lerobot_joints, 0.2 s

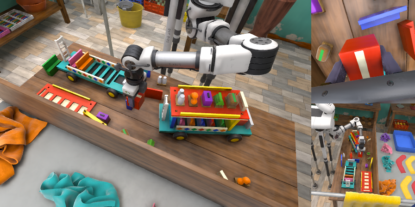R joints -38 108 93 125 77 77 10, 598 -163 121, 0 0 -100, -100 9 0, 57. Torso joints 624. Base. Camera 994 21 721, -55 -13 -82, -32 94 6
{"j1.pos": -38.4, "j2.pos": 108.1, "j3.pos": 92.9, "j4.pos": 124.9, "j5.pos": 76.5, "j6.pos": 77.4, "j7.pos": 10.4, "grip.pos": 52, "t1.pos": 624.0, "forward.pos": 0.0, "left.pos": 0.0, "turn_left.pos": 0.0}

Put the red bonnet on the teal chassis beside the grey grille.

{"j1.pos": -34.5, "j2.pos": 109.2, "j3.pos": 87.2, "j4.pos": 125.9, "j5.pos": 72.6, "j6.pos": 81.1, "j7.pos": 4.5, "grip.pos": 43, "t1.pos": 623.4, "forward.pos": 0.0, "left.pos": 0.0, "turn_left.pos": 0.0}
